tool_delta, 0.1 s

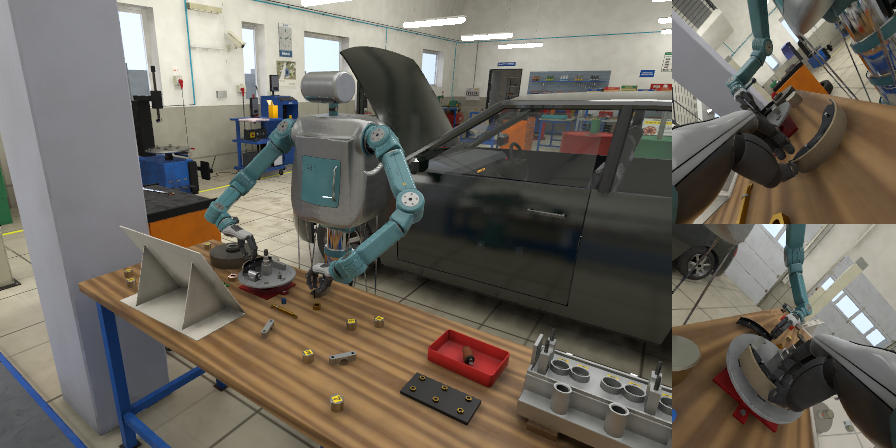R -322 618 1481, 25 95 -19, 77 -32 -56, 14, tips 15 32 125, 24 61 125, 7 61 125. L -62 675 1339, -27 93 23, 71 35 -61, 14, tips 15 -36 124, 24 -63 125, 6 -66 124. Base. Camera 715, 0 31 95, 100 -1 0

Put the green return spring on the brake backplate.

R494496487502498511508t500496499i500504500m499504500 L514493487500496489504t500504501i500499500m500502501
